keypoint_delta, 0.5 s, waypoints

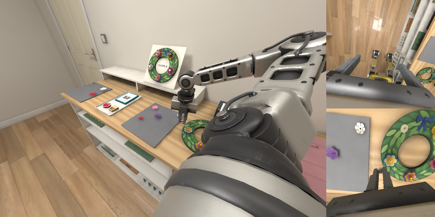R 94 365 415, -1 100 0, 95 1 -31, 13. L -349 51 20, 0 100 0, 56 0 83, 110. Base. Head -56 35. Camera 446, 0 57 82, 100 0 0

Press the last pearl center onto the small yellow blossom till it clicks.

R534518493515500497491499504 L500500500 E500500
